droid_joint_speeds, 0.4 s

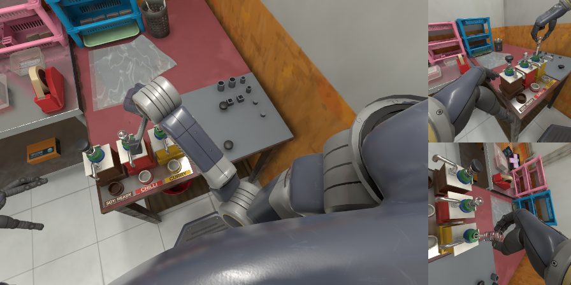R joints -56 25 25 102 -18 -82 -29, 476 23 253, 28 -27 -92, 70 72 0, 21, tips 14 27 124, 24 63 125, 7 63 126, -10 43 56, -22 42 51. L joints 97 23 -45 80 79 -102 -50, 349 374 191, 4 -61 -79, -92 28 -26, 96, tips 15 12 123, 21 -106 124, 4 -106 125, -13 -107 122, -28 -104 102. Torso joints 699. Base. Head -22 64. Camera 90 -21 763, 41 -16 -90, -37 -93 0

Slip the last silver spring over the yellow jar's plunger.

[-0.02, -0.12, 0.00, -0.07, 0.01, 0.16, 0.10, 0.94, 0.001, -0.006, 0.002, 0.000, 0.004, 0.002, 0.000, 0.003, 0.000, 0.000, 0.000, 0.000, 0.000, 0.000, 0.000, 0.00, 0.00, 0.00, 0.00, 0.00, 0.00, 0.00, 0.00, 0.000, 0.000, 0.000, 0.000, 0.000, 0.000, 0.000, 0.000, 0.000, 0.000, 0.000, 0.000, 0.000, 0.000, 0.000, 0.000, 0.000, 0.000, 0.000, 0.00, 0.00]
